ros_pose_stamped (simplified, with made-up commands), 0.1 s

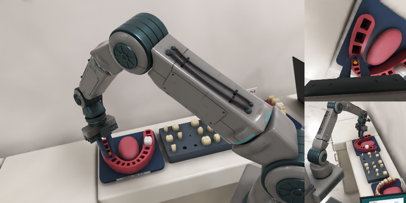R 608 17 71, -19 5 -98, -19 -98 -2, 20. Base. Camera 78 379 627, 54 -66 -52, -81 -58 -11
pose: {position: {x: 0.6079, y: 0.0166, z: 0.0708}, orientation: {x: -0.991, y: 0.094, z: 0.096, w: 0.017}}
gripper: {position: 0.0203}
base: {forward: 0.0000, left: 0.0000, turn_left: 0.000}

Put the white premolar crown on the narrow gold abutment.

pose: {position: {x: 0.6048, y: 0.0129, z: 0.0907}, orientation: {x: -0.991, y: 0.094, z: 0.096, w: 0.017}}
